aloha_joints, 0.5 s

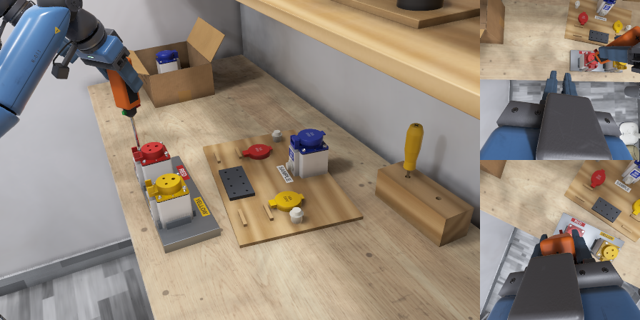R joints -36 32 94 0 -97 0, 572 137 268, 39 28 -87, 58 -82 0, 46. L joints 17 6 141 16 -111 -14, 478 278 309, 61 -8 -79, -14 -99 0, 15. Torso joints 830. Base. Camera 484 -787 614, 29 79 -54, 92 -38 -7
[0.299, 0.103, 2.463, 0.282, -1.938, -0.251, 0.16, -0.620, 0.552, 1.648, 0.002, -1.696, 0.008, 0.49, 0.830, 0.000, 0.000, 0.000]

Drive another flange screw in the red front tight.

[0.298, 0.112, 2.452, 0.282, -1.939, -0.251, 0.16, -0.617, 0.542, 1.612, 0.003, -1.662, 0.006, 0.32, 0.829, 0.000, 0.000, 0.000]
